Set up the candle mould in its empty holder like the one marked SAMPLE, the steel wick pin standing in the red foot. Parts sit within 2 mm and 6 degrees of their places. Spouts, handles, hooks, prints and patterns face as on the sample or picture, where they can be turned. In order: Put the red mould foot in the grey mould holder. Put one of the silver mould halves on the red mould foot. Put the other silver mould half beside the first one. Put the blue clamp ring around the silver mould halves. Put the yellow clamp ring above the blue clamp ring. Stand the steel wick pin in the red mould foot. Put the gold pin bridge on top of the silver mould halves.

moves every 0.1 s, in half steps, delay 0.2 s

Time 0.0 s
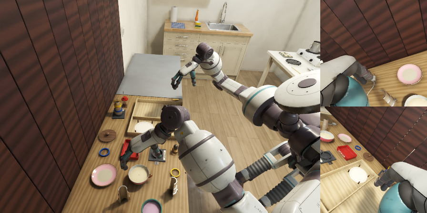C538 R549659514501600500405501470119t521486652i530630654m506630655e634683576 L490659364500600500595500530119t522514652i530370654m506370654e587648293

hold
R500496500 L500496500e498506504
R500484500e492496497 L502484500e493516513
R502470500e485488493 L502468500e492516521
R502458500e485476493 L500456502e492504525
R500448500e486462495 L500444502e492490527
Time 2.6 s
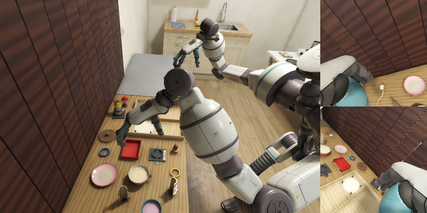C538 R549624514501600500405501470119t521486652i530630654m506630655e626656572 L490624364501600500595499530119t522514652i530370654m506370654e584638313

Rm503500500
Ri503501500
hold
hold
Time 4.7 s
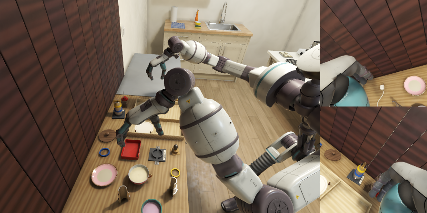C538 R498660535501600500400501494046t521524653i534591655m509591655e624643575 L490624364501600500595499530119t522514652i530370654m506370654e584638313

R415558533500510502500t500503499i500497499m500497499
R421552533500510504500t500501500i500499500m500499500
R426546530500510504500t500501500e452360482
R430544528500508504500i500501500e439368465
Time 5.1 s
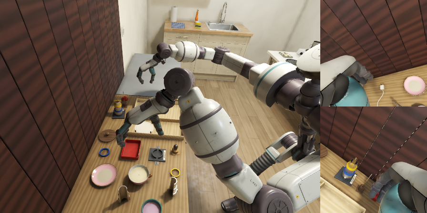C538 R480672543502600500400502501041t522527653i534588654m509589654e616620575 L490624364501600500595499530119t522514652i530370654m506370654e584638313

R432546526500508504500e432398456
R432546526500508504500e430432452
R428552528500510502500e416446439
R422556531500510502500e397452423
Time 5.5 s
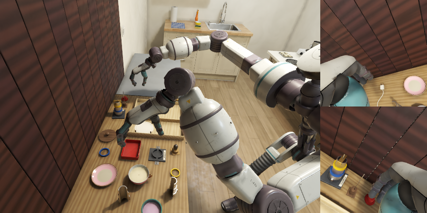C538 R467682549501600500400501507041t522527653i534589654m509589654e602598566 L490624364501600500595499530119t522514652i530370654m506370654e584638313

R420556531500510502500e396472417
R420554529500510502500e403500418
R424554527502510502500e411528425
R430554526502510504500e424550438
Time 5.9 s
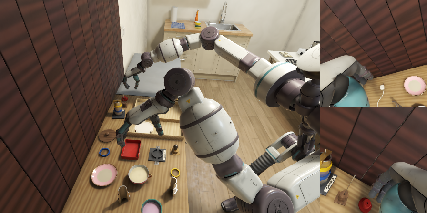C538 R451693555501600499401502514042t522527653i534589654m509589654e581593550 L490624364501600500595499530119t522514652i530370654m506370654e584638313

R444550521500510504500e446560456
R461540515500508502500e463552469
R477524510500506502500e476532480
R490510503e489512489
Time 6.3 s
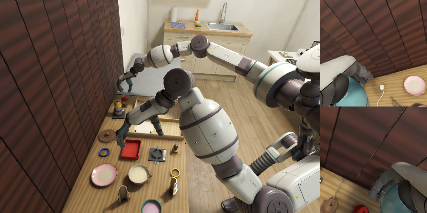C538 R440704560501600500402501520042t522527653i534589654m509589654e569604540 L489624364501600500595499530119t522514652i530370654m506370654e584638313

Re498502498
R498498498
hold
R498508502
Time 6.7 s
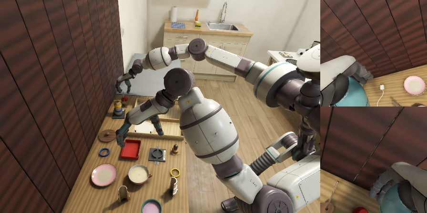C538 R438705560500600500402500522042t522527653i534589654m509589654e567606539 L490624364501600500595499530119t522514652i530370654m506370654e584638313

R500522504
R500536504
R500542504
R500540502
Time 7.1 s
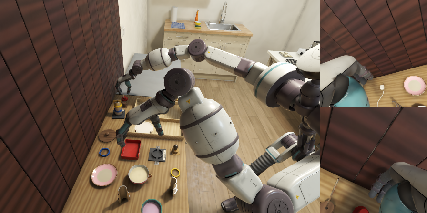C538 R438709561500600500402500522042t522527653i534589654m509589654e567609538 L490624364501600500595499530119t522514652i530370654m506370654e584638313

R500538502
R500534502
R500530500
R502522500
